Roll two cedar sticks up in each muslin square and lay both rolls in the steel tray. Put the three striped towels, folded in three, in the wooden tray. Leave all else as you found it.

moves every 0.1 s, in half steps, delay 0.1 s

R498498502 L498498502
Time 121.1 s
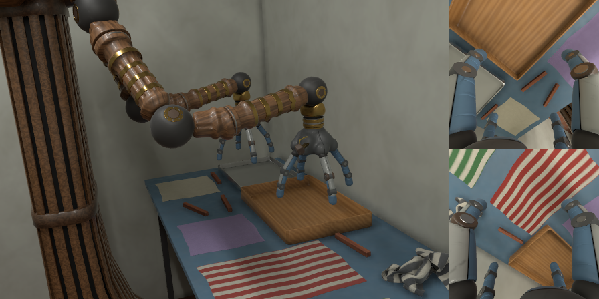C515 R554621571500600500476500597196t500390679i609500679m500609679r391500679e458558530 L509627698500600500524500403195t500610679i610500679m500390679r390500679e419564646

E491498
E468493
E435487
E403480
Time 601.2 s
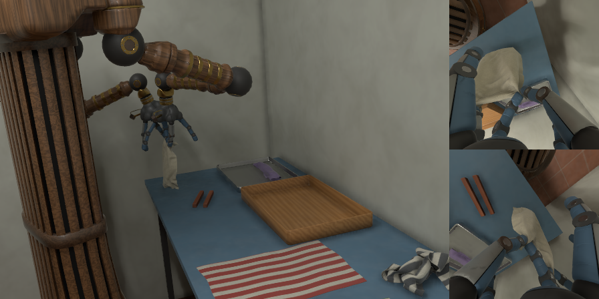C515 R427622747496599509463490592000t500496679i615500677m500514677r379500676e505551668 L418622783533594508446512583000t500503678i616500677m500485678r384500677e296587768

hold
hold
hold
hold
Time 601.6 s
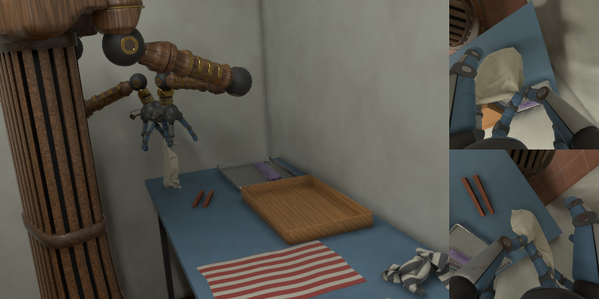C515 R427622747496599509463490592000t500496679i615500677m500514677r379500676e505551668 L418622783533594508446512583000t500503678i616500677m500485678r384500677e296587768

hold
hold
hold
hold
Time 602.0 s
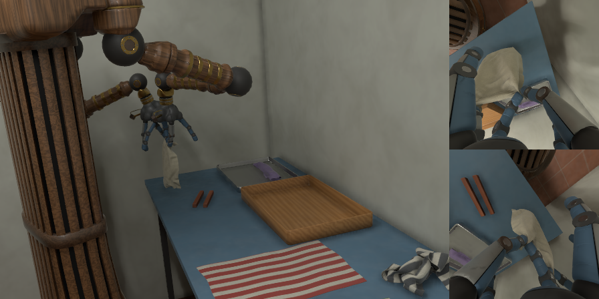C515 R427622747496599509463490592000t500496679i615500677m500514677r379500676e505551668 L418622783533594508446512583000t500503678i616500677m500485678r384500677e296587768

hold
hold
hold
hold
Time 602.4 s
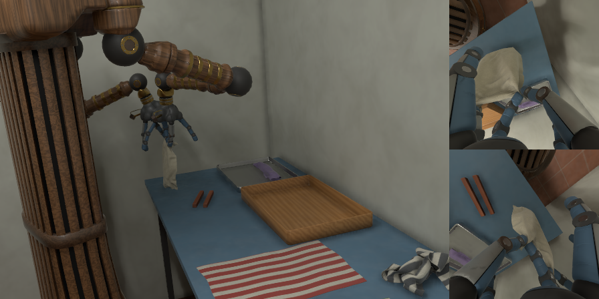C515 R427622747496599509463490592000t500496679i615500677m500514677r379500676e505551668 L418622783533594508446512583000t500503678i616500677m500485678r384500677e296587768

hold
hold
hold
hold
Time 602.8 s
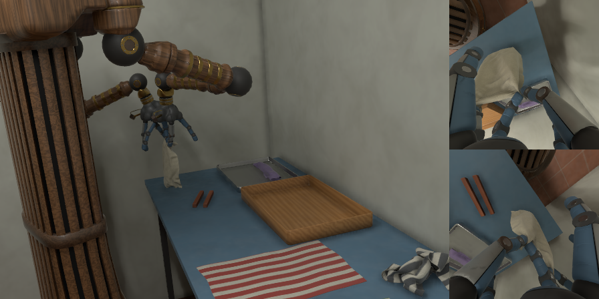C515 R427622747496599509463490592000t500496679i615500677m500514677r379500676e505551668 L418622783533594508446512583000t500503678i616500677m500485678r384500677e296587768

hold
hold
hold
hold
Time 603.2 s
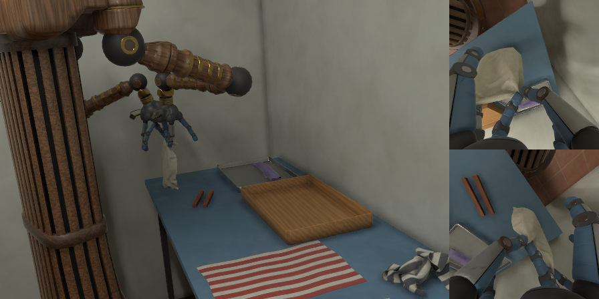C515 R427622747496599509463490592000t500496679i615500677m500514677r379500676e505551668 L418622783533594508446512583000t500503678i616500677m500485678r384500677e296587768

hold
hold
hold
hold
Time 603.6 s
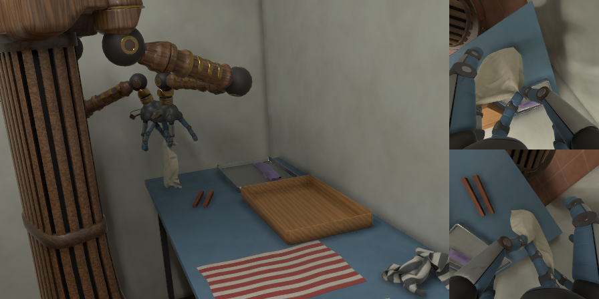C515 R427622747496599509463490592000t500496679i615500677m500514677r379500676e505551668 L418622783533594508446512583000t500503678i616500677m500485678r384500677e296587768

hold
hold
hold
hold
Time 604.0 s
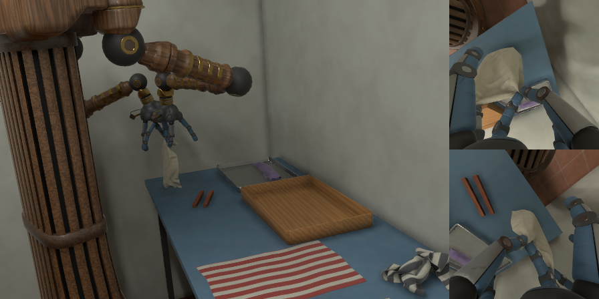C515 R427622747496599509463490592000t500496679i615500677m500514677r379500676e505551668 L418622783533594508446512583000t500503678i616500677m500485678r384500677e296587768

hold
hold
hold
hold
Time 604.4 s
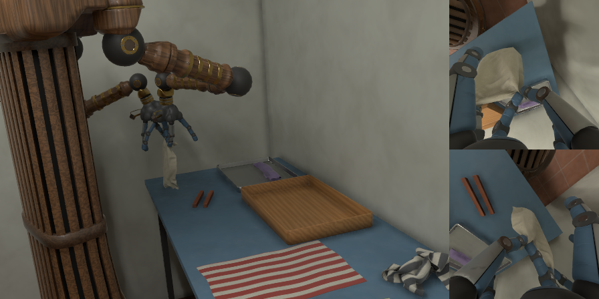C515 R427622747496599509463490592000t500496679i615500677m500514677r379500676e505551668 L418622783533594508446512583000t500503678i616500677m500485678r384500677e296587768

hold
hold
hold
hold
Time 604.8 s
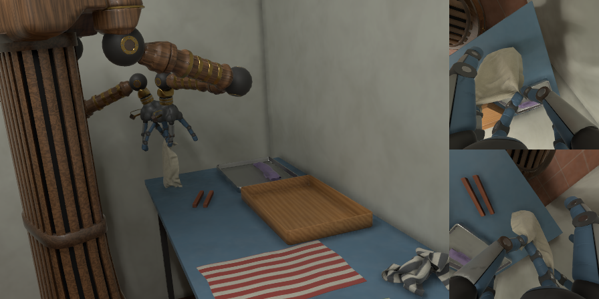C515 R427622747496599509463490592000t500496679i615500677m500514677r379500676e505551668 L418622783533594508446512583000t500503678i616500677m500485678r384500677e296587768

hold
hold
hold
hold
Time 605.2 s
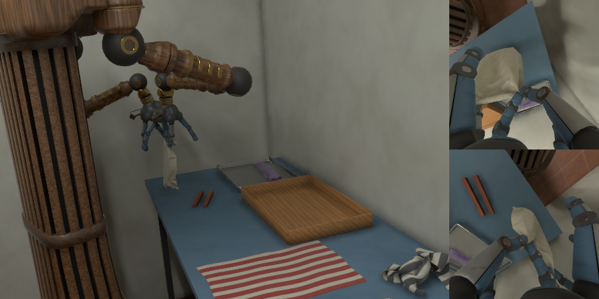C515 R427622747496599509463490592000t500496679i615500677m500514677r379500676e505551668 L418622783533594508446512583000t500503678i616500677m500485678r384500677e296587768

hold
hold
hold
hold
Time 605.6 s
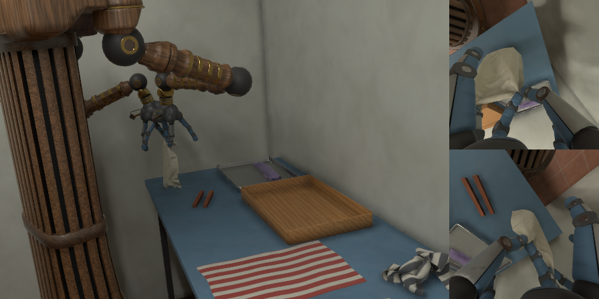C515 R427622747496599509463490592000t500496679i615500677m500514677r379500676e505551668 L418622783533594508446512583000t500503678i616500677m500485678r384500677e296587768

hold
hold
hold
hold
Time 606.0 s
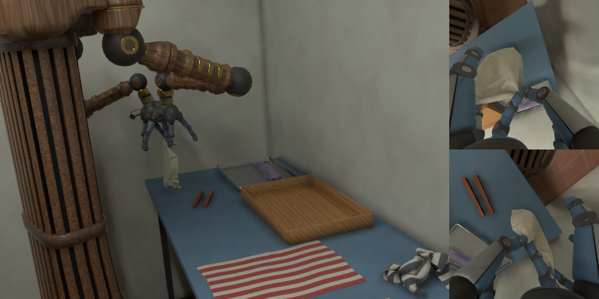C515 R427622747496599509463490592000t500496679i615500677m500514677r379500676e505551668 L418622783533594508446512583000t500503678i616500677m500485678r384500677e296587768

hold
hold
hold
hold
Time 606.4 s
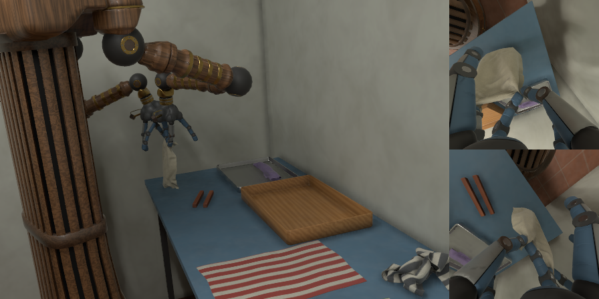C515 R427622747496599509463490592000t500496679i615500677m500514677r379500676e505551668 L418622783533594508446512583000t500503678i616500677m500485678r384500677e296587768

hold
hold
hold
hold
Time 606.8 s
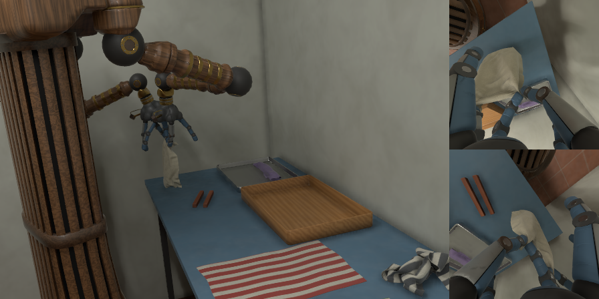C515 R427622747496599509463490592000t500496679i615500677m500514677r379500676e505551668 L418622783533594508446512583000t500503678i616500677m500485678r384500677e296587768

Rm500485492
hold
hold
hold
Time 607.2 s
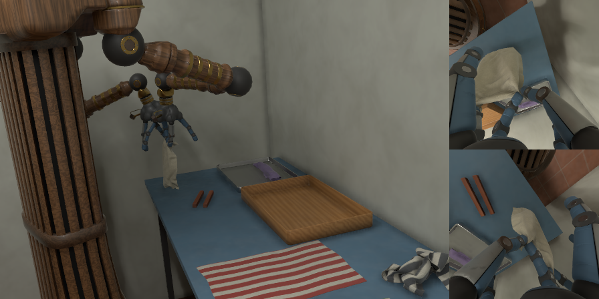C515 R427622747496599509463490592000t500496679i615500677m500514677r379500676e505551668 L418622783533594508446512583000t500503678i616500677m500485678r384500677e296587768

hold
hold
hold
hold
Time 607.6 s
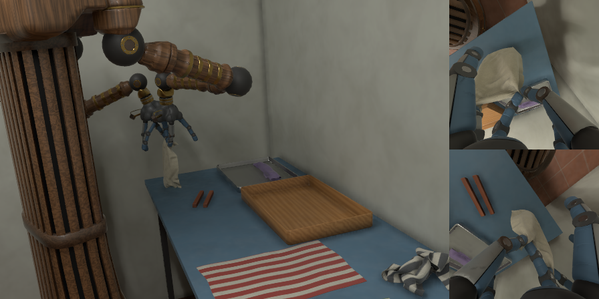C515 R427622747496599509463490592000t500496679i615500677m500514677r379500676e505551668 L418622783533594508446512583000t500503678i616500677m500485678r384500677e296587768

hold
hold
hold
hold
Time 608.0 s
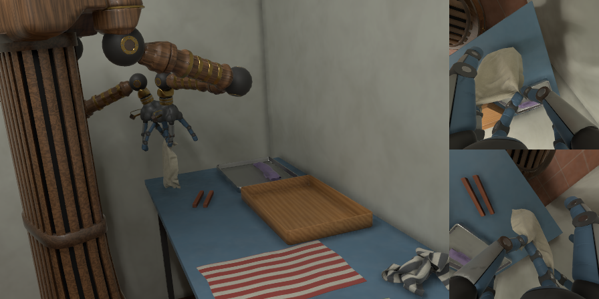C515 R427622747496599509463490592000t500496679i615500677m500514677r379500676e505551668 L418622783533594508446512583000t500503678i616500677m500485678r384500677e296587768

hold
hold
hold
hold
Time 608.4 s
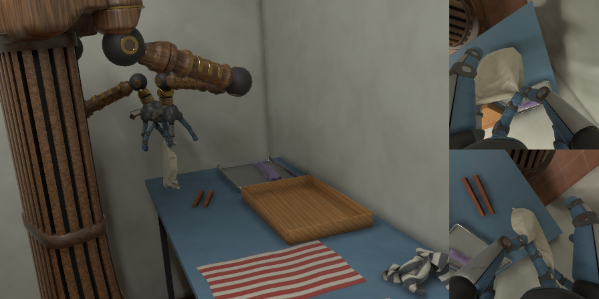C515 R427622747496599509463490592000t500496679i615500677m500514677r379500676e505551668 L418622783533594508446512583000t500503678i616500677m500485678r384500677e296587768

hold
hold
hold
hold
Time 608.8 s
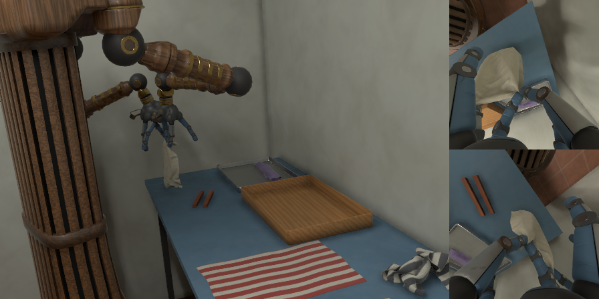C515 R427622747496599509463490592000t500496679i615500677m500514677r379500676e505551668 L418622783533594508446512583000t500503678i616500677m500485678r384500677e296587768

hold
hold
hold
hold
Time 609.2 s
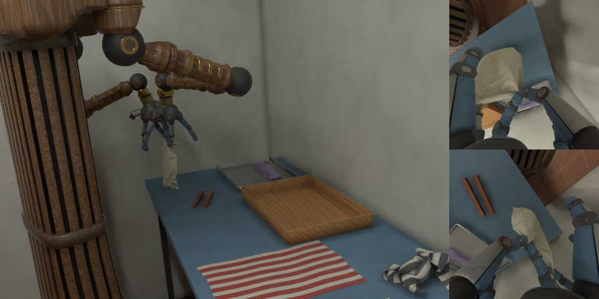C515 R427622747496599509463490592000t500496679i615500677m500514677r379500676e505551668 L418622783533594508446512583000t500503678i616500677m500485678r384500677e296587768

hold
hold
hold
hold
